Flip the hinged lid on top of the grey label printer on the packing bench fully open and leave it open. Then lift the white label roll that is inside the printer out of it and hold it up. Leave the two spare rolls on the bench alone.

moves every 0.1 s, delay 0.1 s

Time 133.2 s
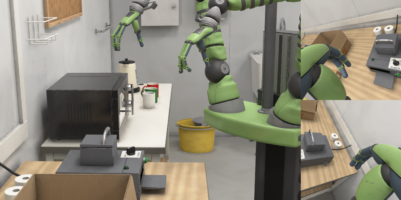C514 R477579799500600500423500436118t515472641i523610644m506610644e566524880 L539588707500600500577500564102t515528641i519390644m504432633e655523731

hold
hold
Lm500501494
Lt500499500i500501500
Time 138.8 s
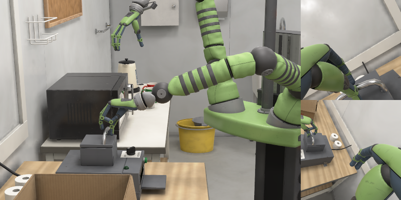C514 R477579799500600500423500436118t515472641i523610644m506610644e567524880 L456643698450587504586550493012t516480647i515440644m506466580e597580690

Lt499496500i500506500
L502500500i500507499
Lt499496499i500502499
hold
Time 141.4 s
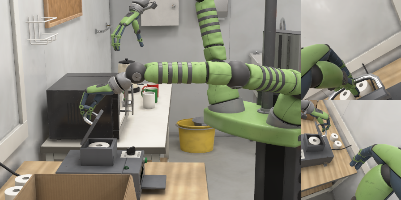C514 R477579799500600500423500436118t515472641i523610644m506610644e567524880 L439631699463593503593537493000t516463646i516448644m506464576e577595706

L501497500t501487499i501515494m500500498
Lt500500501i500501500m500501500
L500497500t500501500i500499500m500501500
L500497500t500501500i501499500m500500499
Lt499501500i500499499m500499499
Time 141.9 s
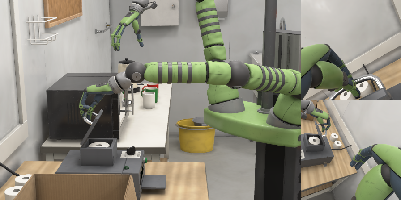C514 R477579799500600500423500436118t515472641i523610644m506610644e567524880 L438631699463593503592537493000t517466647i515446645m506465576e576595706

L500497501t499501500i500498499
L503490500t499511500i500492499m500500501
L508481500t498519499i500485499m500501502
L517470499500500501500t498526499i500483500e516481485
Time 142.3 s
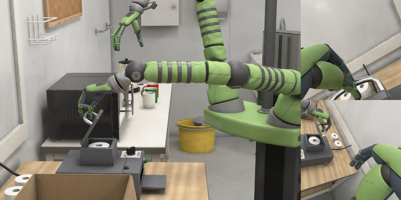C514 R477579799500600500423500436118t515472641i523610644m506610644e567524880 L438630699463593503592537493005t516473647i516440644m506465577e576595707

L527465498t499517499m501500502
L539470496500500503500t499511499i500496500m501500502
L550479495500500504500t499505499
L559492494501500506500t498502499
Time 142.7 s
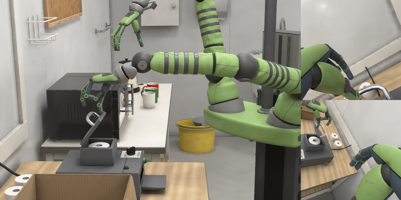C514 R477579799500600500423500436118t515472641i523610644m506610644e567524880 L445620699461592503592539493031t517492646i516426643m506467580e583587701

L565503494501501508500t498500500
L558517495502501509500t498499500
L544533498502501510500
L527545501502501511500
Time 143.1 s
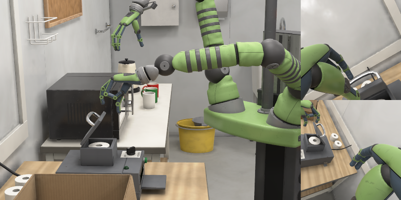C514 R477579799500600500423500436118t515472641i523610644m506610644e567524880 L462621697453588503588547493030t517492646i516427643m507467580e603574689

L511552502502501511500
L497545502502500510500
L480527502501500507500
L466508503
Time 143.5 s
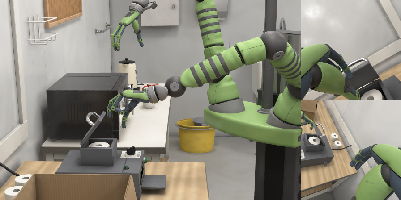C514 R477579799500600500423500436118t515472641i523610644m506610644e566524880 L465635698444582505582557493030t517492646i516427643m507467580e606567692

L457494505
L454488506500500501500i499498501
L453489505
L456491503
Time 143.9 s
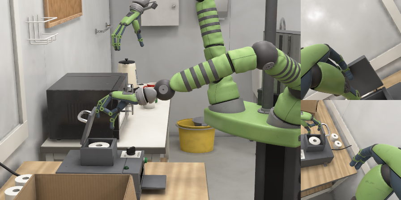C514 R477579799500600500423500436118t515472641i523610644m506610644e566524880 L453635699442581505581559493030t517492646i515427644m507467580e598575693

L464490500
L473493499
L479497500i500498500
L485500501
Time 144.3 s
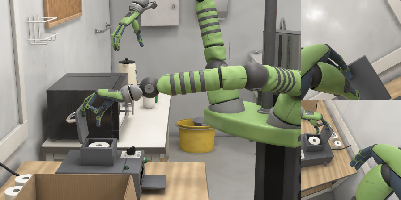C514 R477579799500600500423500436118t515472641i523610644m506610644e567524880 L441632699442581505581558493029t517492646i515428644m507467580e590594691

L491500501
L496500501
Li500497501
hold
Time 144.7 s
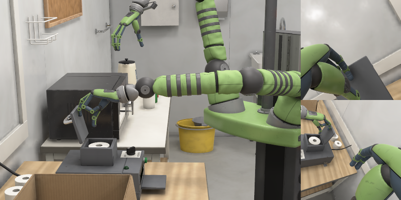C514 R477579799500600500423500436118t515472641i523610644m506610644e567524880 L438632699441581505581559493029t517492646i515429643m507467580e586599693

Li500495501
hold
L503500501500498499500t499504499i500489501
L509500502500496498500t498510499i499481501
L513502504500494497500t498515497i499473500
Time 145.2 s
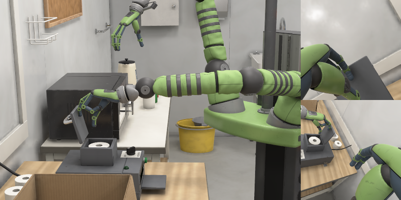C514 R477579799500600500423500436118t515472641i523610644m506610644e567524880 L438632699441581505581559494030t517493646i516428643m507467580e586599693

L513504507500494497500t498518498i499466499
L512502503501493497500t499513499i500468498
L511501502501493497500i501471497
L509500501501492497500i501473497
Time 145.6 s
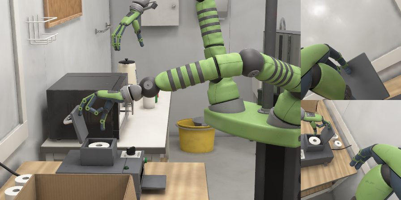C514 R477579799500600500423500436118t515472641i523610644m506610644e566524880 L442634700443582502582557499058t515512644i515409644m507466581e587583699

L509499499501491496500i500476497
L508501499501487495500
L507504499502483494500i500483497
L506507501502479492500i499488498
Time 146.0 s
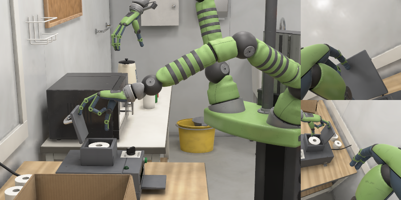C514 R477579799500600500423500436118t515472641i523610644m506610644e566524880 L445635700446584498584554508067t515513644i516396643m507466581e584569714

L505509500502476491500i499492498
L505510501502475490500t500501499i499497500
L505510501502475490500i500501500
L506509502502475490500i500504501
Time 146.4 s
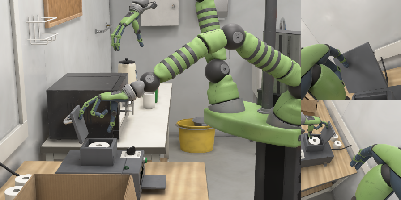C514 R476579799500600500423500436118t515472641i523610644m506610644e566524880 L446638700455589489584546529069t515513644i515391642m507466581e577563737

L507508502502475491500i500508502
L507507502502477492500i500511502
L507506501501479492500i500510501
L505505501501483494500
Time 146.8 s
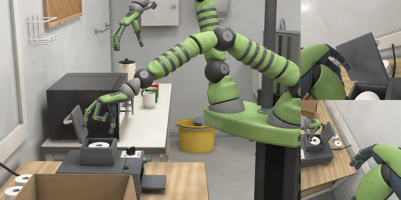C514 R477579799500600500423500436118t515472641i523610644m506610644e566524880 L448642701467593482578537550064t515513645i515401644m507466581e572567754

L505504500501487495500i500503500
hold
L503500500
hold
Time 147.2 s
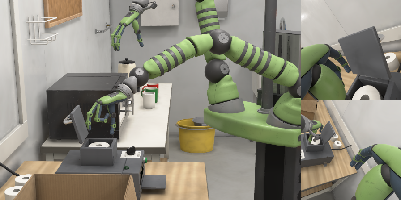C514 R477579799500600500423500436118t515472641i523610644m506610644e567524880 L450643701475595479573533561062t515513645i515405644m507466581e569571760

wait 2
Lt500500499
hold
L502499499
L502499498
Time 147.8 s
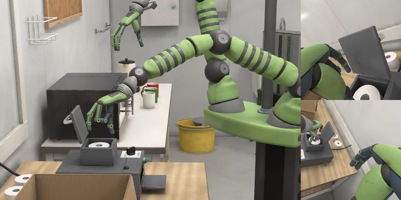C514 R477579799500600500423500436118t515472641i523610644m506610644e567524880 L450644701475595479572532561063t515514644i515405644m507466581e569572760

hold
hold
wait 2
L499505498
L496512496
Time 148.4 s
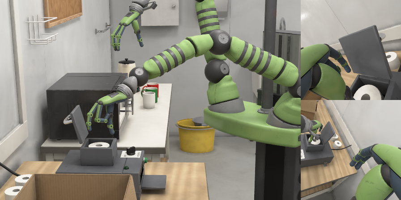C514 R477579799500600500423500436118t515472641i523610644m506610644e566524880 L450644700475595479572532561063t515514644i515405644m507466581e569572760

L495519495
L495521495
L497520496
L499519498
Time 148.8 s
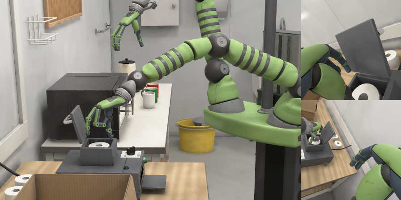C514 R476579799500600500423500436118t515472641i523610644m506610644e566524880 L448648699475595479572532561063t515514643i515405644m507466581e567575759

L500517499
L501518500
L501517500
L502517500
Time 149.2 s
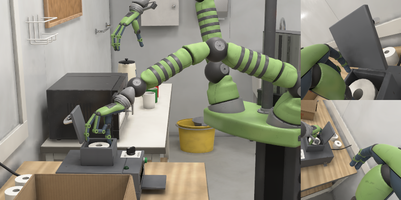C514 R477579799500600500423500436118t515472641i523610644m506610644e567524880 L448654698475595479572532561063t515514643i515405644m507466581e565579759

L502517500
L502517499
L501516500
L501515499
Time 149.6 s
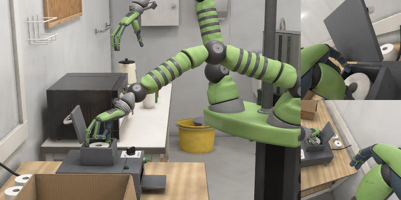C514 R477579799500600500423500436118t515472641i523610644m506610644e567524880 L448660699475595479572532561063t515514643i515405644m507466581e564582760

L501511500
hold
hold
hold
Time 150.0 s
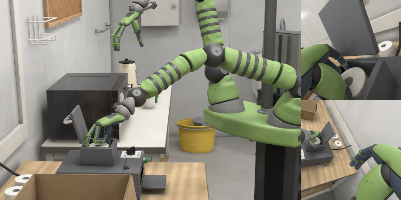C514 R476579799500600500423500436118t515472641i523610644m506610644e567524880 L448664698475595479572532561063t515514643i515405644m507466581e563585760

hold
Lt500496499i500503500
Lt500494500i500505500
Lt500499500i500505500
Lt500497502i500505500
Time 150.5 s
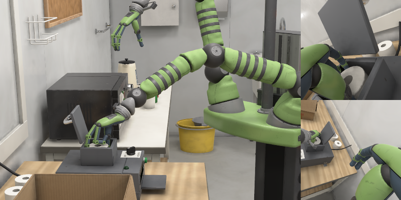C514 R477579799500600500423500436118t515472641i523610644m506610644e567524880 L448664698475595479572532561060t515512643i515407644m507466581e563585760

Lt501488504i501515499m500500497
Lt500478505i501523498m500500496
Lt500477505i501525498m500500496
Lt500478504i501526497m500500496
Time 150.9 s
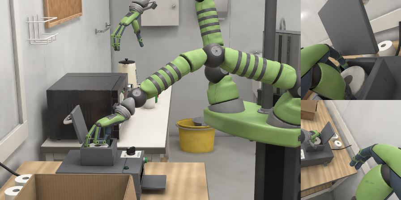C514 R477579799500600500423500436118t515472641i523610644m506610644e567524880 L448664698475595479572532561055t515508645i515408644m507466577e563585760

L502497500t500480504i501527497m500500496
L503492501i501526497m500500496
L503486501t501481503m500500496
L503477502
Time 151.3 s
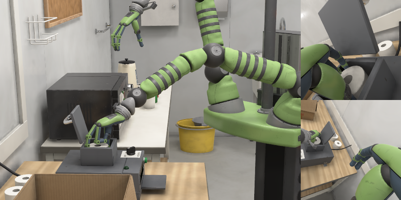C514 R476579799500600500423500436118t515472641i523610644m506610644e567524880 L448664698475595479572532561054t514506646i515408644m507466572e563585761

L503471502m500499496
L503466501
L503464501
L502462500m500498498
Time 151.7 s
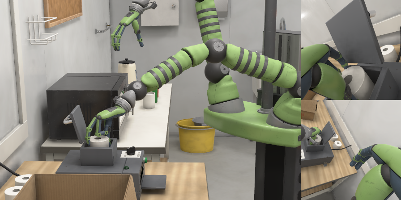C514 R477579799500600500423500436118t515472641i523610644m506610644e567524880 L448656699475595479572532561055t515507645i515408644m507465568e565580760

L502461500
L501457500
L502453500
L505446499
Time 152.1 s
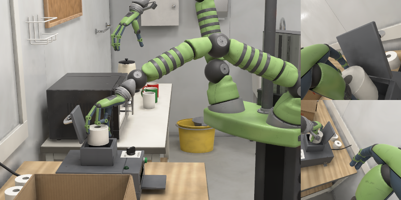C514 R477579799500600500423500436118t515472641i523610644m506610644e567524880 L448644699475595479572532561056t515507645i515408644m507463566e568574759

L510441499
L517439499
L522440498
L524447498
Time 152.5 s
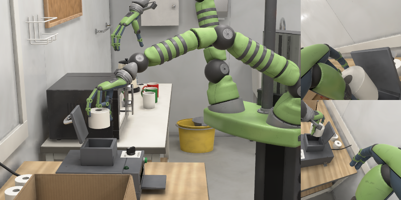C514 R477579799500600500423500436118t515472641i523610644m506610644e567524880 L451627699475595479572533561056t515507645i515408644m507463566e572566757

L523455497
L518466498
L514474499
L509484499t500481504
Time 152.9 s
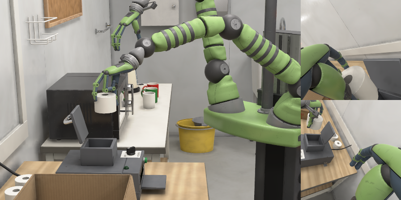C514 R477579799500600500423500436118t515472641i523610644m506610644e566524880 L457614698475595479572533561056t515507645i515408644m507463566e579556756

L506491500500499500500
L503495500
hold
hold
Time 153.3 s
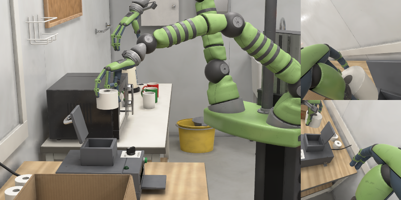C514 R476579799500600500423500436118t515472641i523610644m506610644e566524880 L458612698475595479572532561056t514507645i515408644m507463566e581554756

hold
hold
hold
hold
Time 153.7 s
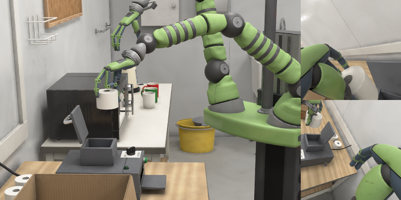C514 R477579799500600500423500436118t515472641i523610644m506610644e566524880 L458611698475595479572532561056t514506645i515408644m507463566e581554756

hold
hold
hold
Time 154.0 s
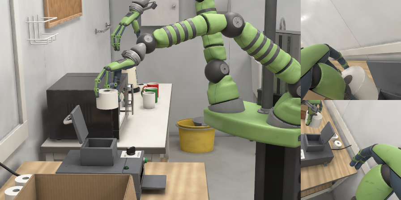C514 R477579799500600500423500436118t515472641i523610644m506610644e567524880 L458611698475595479572532561056t514506645i515408644m507463566e581554756

Lt501483503i501527497
hold
hold
hold
hold
hold
hold
hold
hold
hold
hold
hold
hold
hold
hold
hold
Lt500483503
hold
hold
hold
hold
hold
hold
hold
hold
hold
hold
hold
hold
hold
hold
hold
hold
hold
hold
Lt500483503
hold
hold
hold
hold
hold
hold
hold
hold
hold
hold
hold
hold
hold
hold
hold
hold
hold
hold
hold
hold
hold
hold
hold
hold
hold
hold
hold
hold
hold
hold
hold
hold
hold
hold
hold
hold
hold
hold
hold
Lt501483504i501526498
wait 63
Lt499483504
done
